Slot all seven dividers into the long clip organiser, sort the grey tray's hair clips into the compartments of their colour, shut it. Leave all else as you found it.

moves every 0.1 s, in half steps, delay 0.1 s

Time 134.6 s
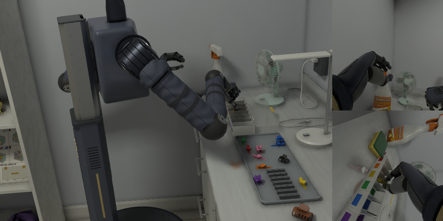C523 R561671654558582499502500600000t516536625i516553626m507544567r490541560l478540555e526644553 L505628693598513484480586453015t515468624i521438625m504438625r487438621l472436609e377637681

hold
hold
R500496500t500503499i501497499
R500494500t500499500i500499500
R500492500t500498500i500501500
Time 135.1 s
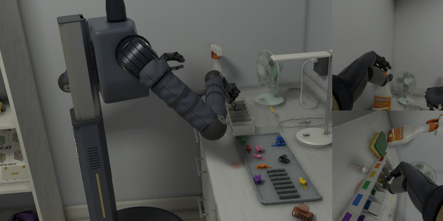C523 R561670654558582499502500600000t516536625i517554626m507544567r490541560l478540555e526644553 L505628693598513484480586453015t515468624i521438625m504438625r487438621l472436609e377637681

R500490500t500497500i499503500
R500484492t500497500i499504500
R500480478500500502500t500494500i499509500m500500502r500500501l500500501
R501486450500502506500t500496499m500499503r500500502l501499502
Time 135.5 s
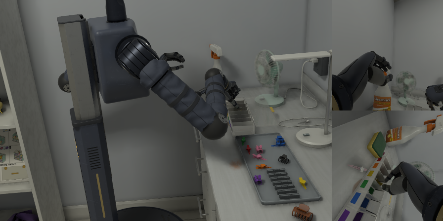C523 R561668653557582499502500600003t515532625i516557626m507544568r490541560l478540555e526643553 L505629693598513484480586453015t515468624i521438625m504438625r487438621l472436609e377637681

R503494422500502508500m500499504l501499503
R504500402500502510500m500499503r500500502
R504500394500502510500m500500502r500500502l500500502
R504500392500502512500m499500502r500500502
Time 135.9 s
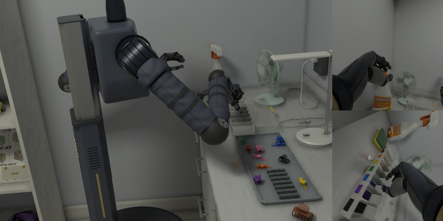C523 R562667636552585498504500600009t515529624i515563626m507543572r490541563l479539558e525641539 L505628693598513484480586453015t515468624i521438625m504438625r487438621l472436609e377637681

R504500392500502512500r500500502l500500502
R504502390500502510500t500501500
R504502390500502510500r500499501
R504502390500500512500r500499501
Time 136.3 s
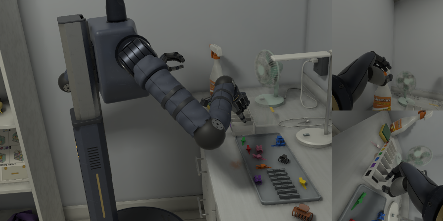C523 R562667612546589498505500600009t515530624i515564626m506543574r490541565l478539560e520632516 L505628693598513484480586453015t515468624i521438625m504438625r487438621l472436609e377637681

R504502392500502512500
R504500392500502510500
R504500392500502510500
R504502390500502512500
